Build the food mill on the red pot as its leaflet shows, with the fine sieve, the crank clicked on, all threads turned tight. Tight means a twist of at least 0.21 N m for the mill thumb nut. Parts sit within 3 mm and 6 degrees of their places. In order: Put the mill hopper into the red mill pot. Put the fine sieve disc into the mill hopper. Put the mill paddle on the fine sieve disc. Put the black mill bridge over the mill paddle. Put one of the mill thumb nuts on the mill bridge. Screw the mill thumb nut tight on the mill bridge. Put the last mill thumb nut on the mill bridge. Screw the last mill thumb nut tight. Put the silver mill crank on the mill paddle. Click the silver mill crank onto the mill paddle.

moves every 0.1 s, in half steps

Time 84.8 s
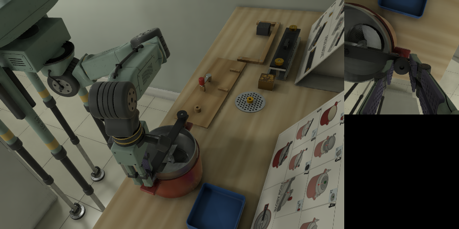C545 R464644339500600500468500405028e470612425

R500502500500612500500e500500498
R498502500500612500500e502508496
R498502500500610500500
R498502500500606498510e504520492
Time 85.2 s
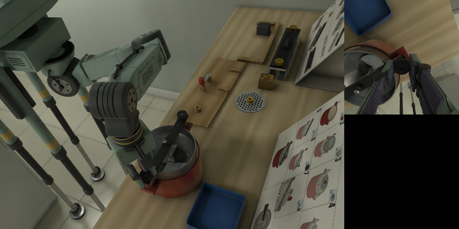C545 R464644339500600500411500455028e470613424

R498502500500566498509
R500502500500516500500
R500500500500454500500
R500500502500410500500e496480506
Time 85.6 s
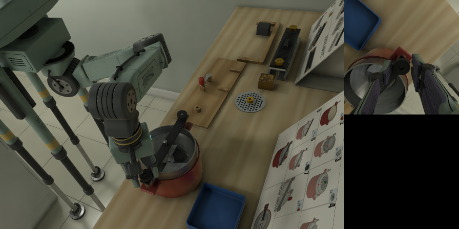C545 R464644339500600500404500470037e470615424

R500498502500390500500
R500498500500388500500e494474510
R500500500500386500500
R500500500500386500500e492474510
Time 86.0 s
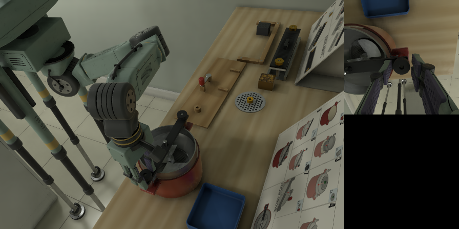C545 R464644339501600500454501411037e469609425

R500500500498386500500
R500498500498386500500e490470512
R500500500500386500500
R500500500500384500500e488468507
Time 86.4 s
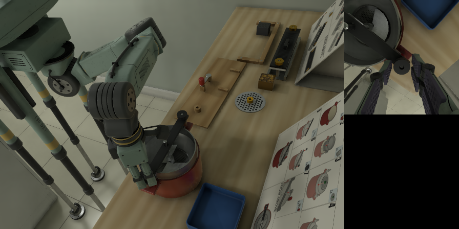C545 R464644339501600500532500405037e467604427

R500500500498384500500e496490504
R500498500498384500500
R500500500500386502500e502504500
R500500500500386500500e500500498
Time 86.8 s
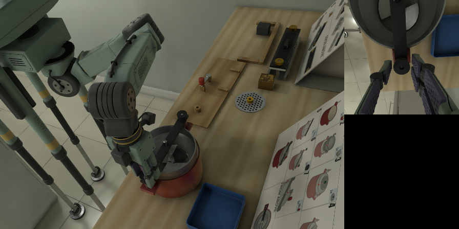C545 R464644339500600500591500459037e466602428

R500502500500388500500
R500500500500386500500e502506500
R500498500500384500500
R500500500498386500500e504508498
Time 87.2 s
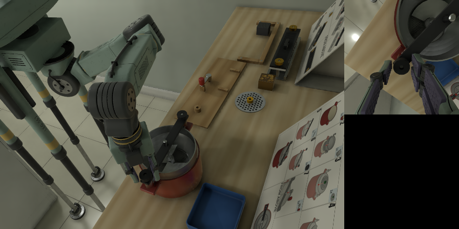C545 R464644339500600500593500536037e467602427

R500500500498384500500
R500502500500384500500
R500500500500386500500e498496498
R500500500500384500500
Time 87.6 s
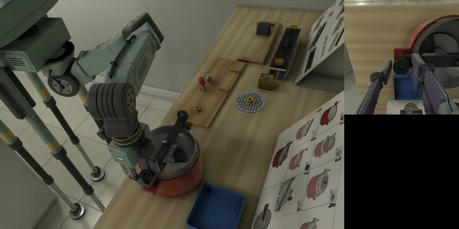C545 R464644339501600500538499592037e466602428

R500500500498384500500e504506500
R500500500500384500500
R500500500500386500500e502506498
R500500500500386500500
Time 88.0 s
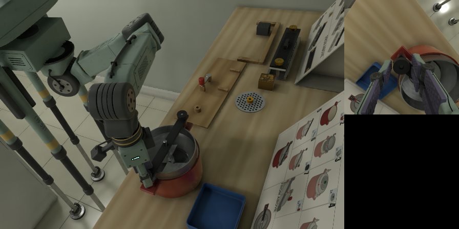C545 R464644339501600500460500591037e466602427

R500500500498384500500
R500500500498394500482
R500500500500426500500
R500500500500466500500
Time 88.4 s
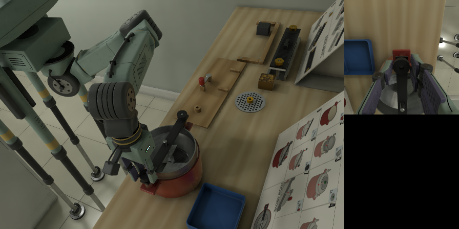C545 R464644339501600500410501543030e465599428

R500500500500492500500
hold
hold
R500500500500544500500
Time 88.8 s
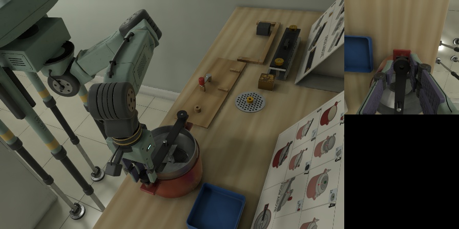C545 R464644339501600500408501540028e465599428

R500500500500590500500e510522494
R500500500500616500500
R500500500500614500500
R500500500502616500500e510528490
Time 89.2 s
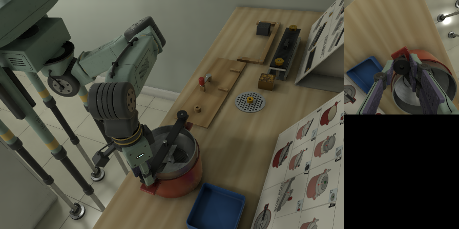C545 R464644339501600500456501590028e468605427

R500500500502616500500
R500500500500616500500
R500500502502616500500e508526494
R500500502502614500500
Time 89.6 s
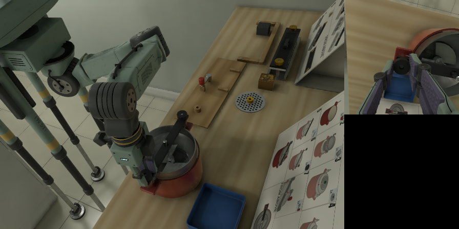C545 R464644339500600500535500594028e470611425

R500500502502614500500e500504498
R500500500502614500500e496490502
R500500500500614500500
R500500500500616498500e500500500
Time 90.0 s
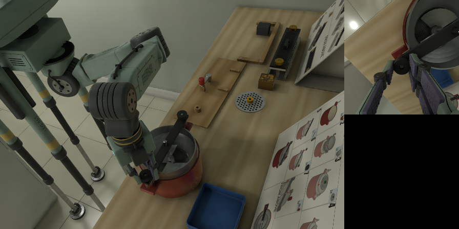C545 R464644339500600499592500540028e470612425

R500500500500616498500e498494500
R500500500500616498500
R500500500500618498500e500498500
R500500500500616498500e498490502
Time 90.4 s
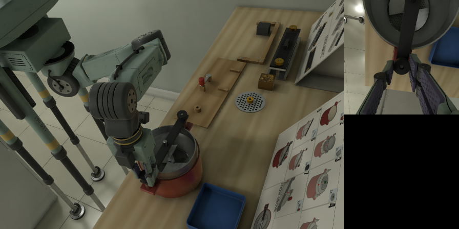C545 R463644339500600500592500460028e470612425

R500500500500616498500
R500500500500614498500e500500500
R500500500500618500500e498494502
R500500500500616500500e500500502
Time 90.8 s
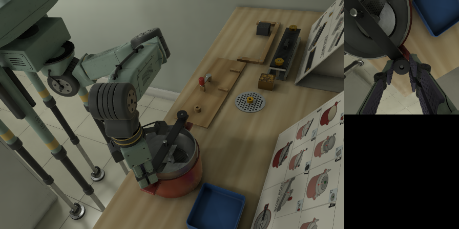C545 R464644339500600500533500406028e470611425

R500500500500614500500e502508498
R500500500500618500500e498494500
R500500500500614500500
R500500500500614500500e500502496
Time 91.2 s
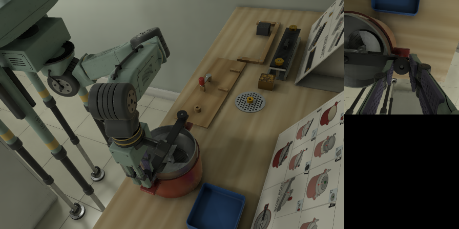C545 R464644339500600500455500411028e470612425

R500500500500616500500e498494502
R500500500500616500500e498494502
R500500500500610500510
R500498500500568500509
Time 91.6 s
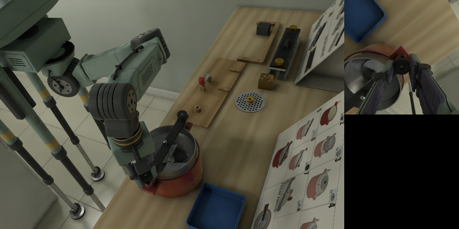C545 R464644339500600500405500470029e470612425

R500498500500516500500
R500500500500456500500e498488506
R500500500500412500500
R500500500500388500500e492470510
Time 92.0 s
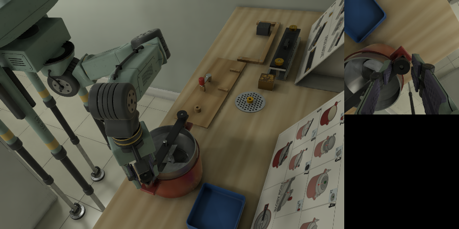C545 R464644339500600500412500453037e470611425

R500500500500384500500
R500500500500386500500e492472510
R500500500500386500500
R500500500500384500500e488468509
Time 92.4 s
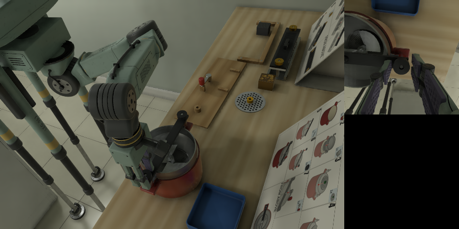C545 R464644339500600500474500403037e468606426

R500500500500386500500
R500498502500386500500e494484506
R500498500498386500500
R500500500498386500500e498496502
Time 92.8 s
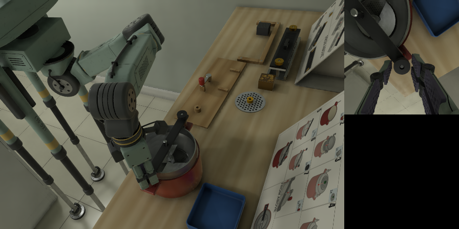C545 R464644339500600500552500415037e466602428

R500500500500386500500e502506498
R500500500500386500500
R500500500500386500500e502504498
R500500500500384500500
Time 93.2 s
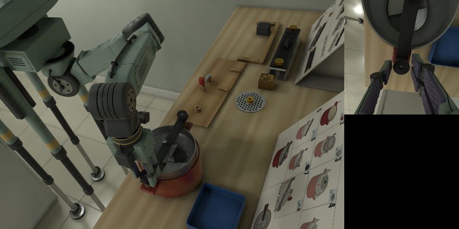C545 R464644339501600500598499479037e466602428

R500500500500386500500e502504498
R500500500500386500500
R498500500498388500500e500500502
R500500500500384500500e502506500
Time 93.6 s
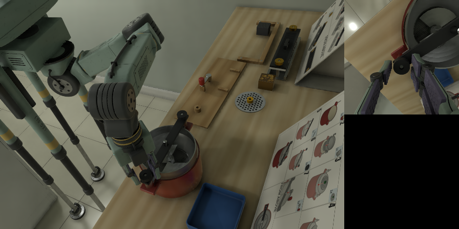C545 R463644339501600500583499555037e466602428

R500500500500384500500
R500500500500386500500e500500500
R500500500498386500500
R500500500498384500500e500498502
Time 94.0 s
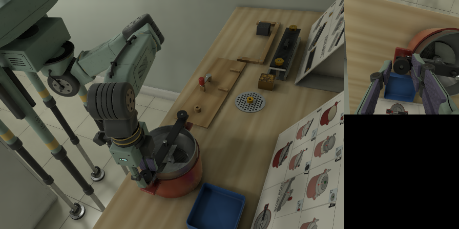C545 R463644339501600500517500599037e466602428

R502500500500386500500e502504498
R500500500500384500500
R500502500500386500500e502506498
R500500500500384500500
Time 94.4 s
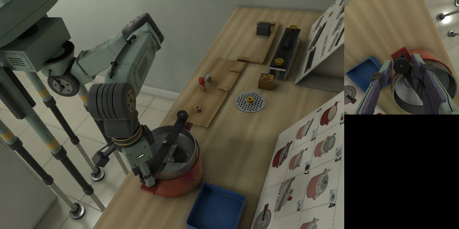C545 R464644339501600500440500580037e466602428

R500500500498394500482
R500498500498426500500
R500500500500468500500
R500500500500490500500
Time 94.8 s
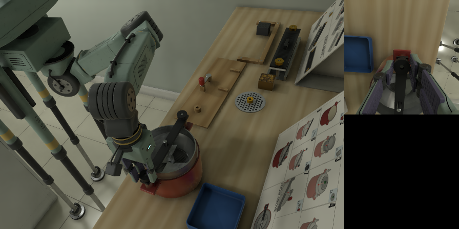C545 R464644339501600500408501539029e466600428

hold
hold
R500500500500546500500
R500500500502592500500e510524494
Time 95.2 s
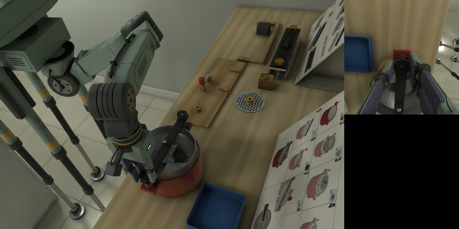C545 R464644339501600500412501547028e466601428

R500500502502614500500
R500500502502618500500e510528492
R500500502502618500500
R500500502502614500500e508526490
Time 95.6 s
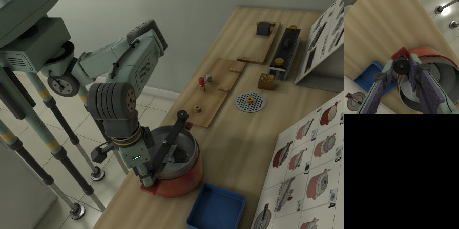C545 R464644339501600499473501596028e468607426

R500500502502616500500
R500500502502618500500e506522490
R500500502502616500500e504516494
R500500502502616500500e498496500
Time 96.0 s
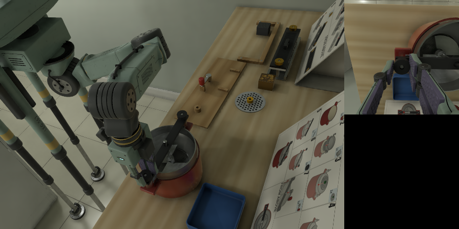C545 R463644339500600499552501585028e470612425

R500500500502616498500e498496498
R500500500502616498500e500504498
R502500500502616498500e498494500
R502500500502618498500e498496502
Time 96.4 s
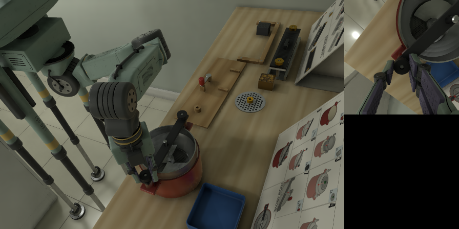C545 R463644339500600499598500520028e470612425

R500500500500616498500e500500498
R500500500500616498500e498494500
R500500500500618498500e498496500
R500500500500618498500e500502498
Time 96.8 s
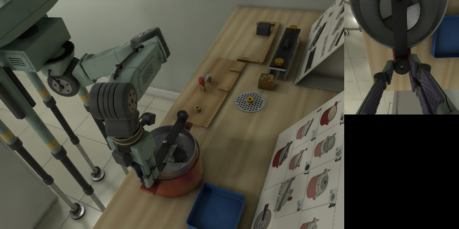C545 R463644339500600500582500442028e470611425

R500500500500616498500e498494500
R500500500500616498500e500498502
R500500500500616500500e502506502
R500500500500616500500e500498504
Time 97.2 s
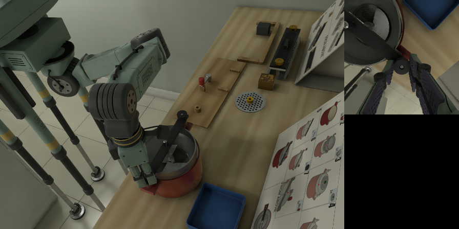C545 R464644339500600500514500401028e470612425

R500500500500616500500e500498502
R500500500500614500500e502510498
R500500500500616500500e500500502
R500500500500616500500e498494500
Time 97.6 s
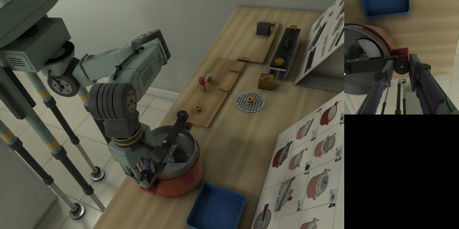C545 R464644339500600500437500422028e470612425

R500500500500618500500
R500500500500610500510e504518492
R498500500500568500509
R498500500500516500500
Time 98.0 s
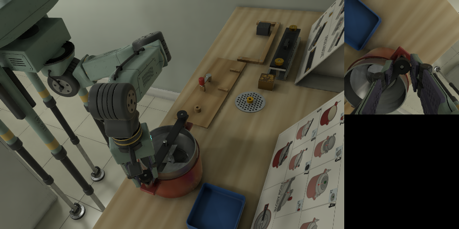C545 R464644339501600500402501481035e470614424

R500500500500456500500
R502500500500414500500e496482506
R500500500500392500500
R500500500500390500500e492472510
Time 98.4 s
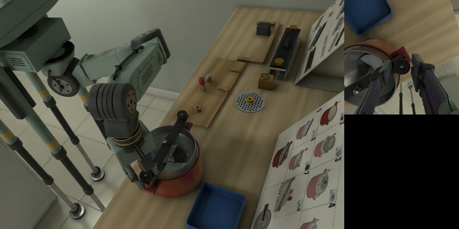C545 R464644339501600500421501438037e470611425

R500500500500390500500
R502500500500388500500e492472510
R500500500498390500500
R500500502498390500500e492474512
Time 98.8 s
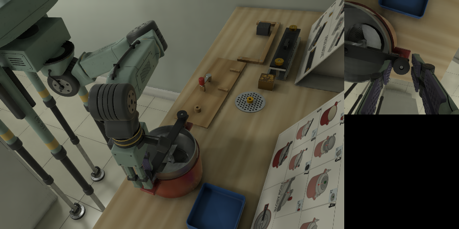C545 R464644339501600500488500401037e468606427

R500500500500392500500e488470509
R500498500500390500500e492484504
R500498500500390500500
R500500500500392500500
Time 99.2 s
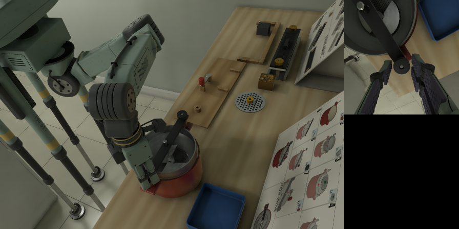C545 R463644339501600500561500421037e466602428

R500500500500392500500e502504500
R498500500498390500500
R500502500498390500500e504506500
R500500500500388500500
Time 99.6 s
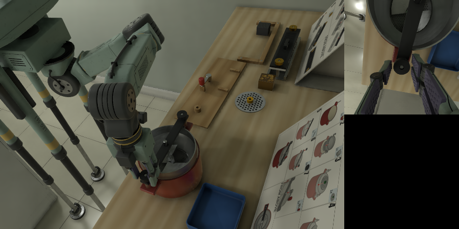C545 R464644339501600500599499486037e467602428

R500500500500388502500
R500500500500390500500e502504498
R502500500500392500500
R500500498500392500500e502506498
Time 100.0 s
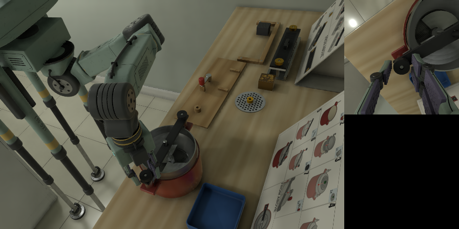C545 R464644339500600500580500560037e467602428

R500500500500392500500e500502500
R498500500498390500500
R500500500500388500500e502504500
R500498500500388500500
